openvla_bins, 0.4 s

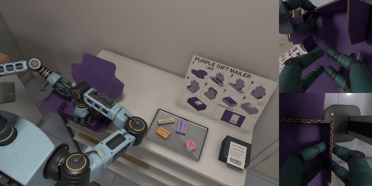R -286 151 1109, -12 74 66, -41 57 -71, 0, tips 19 -5 130, 19 8 130, -19 8 130, -19 -5 129. L -375 -4 1160, 73 64 25, -54 30 79, 4, tips 18 10 131, 19 -10 131, -19 -10 131, -19 7 130. Base. Camera 1029, 3 -60 -80

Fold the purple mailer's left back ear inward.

128 128 128 128 128 128 0 128 126 129 128 131 132 128 131 132 128 125 131 121 146 129 128 128 128 9 128 128 128 128 128 128 128 128 128 128 131 129 128 128 128
